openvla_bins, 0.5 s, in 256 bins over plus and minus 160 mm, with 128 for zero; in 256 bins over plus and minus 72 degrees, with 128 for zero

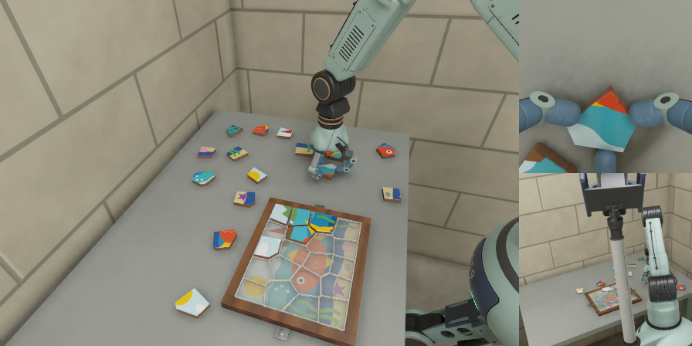R 182 -6 887, 7 77 64, -97 -9 22, 43, tips 0 -30 132, 25 14 133, -25 14 133. Base. Camera 580, -5 -77 -64

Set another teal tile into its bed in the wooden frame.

128 128 128 128 128 128 49 128 130 127 125 126 126 131 126 126 128 128 128
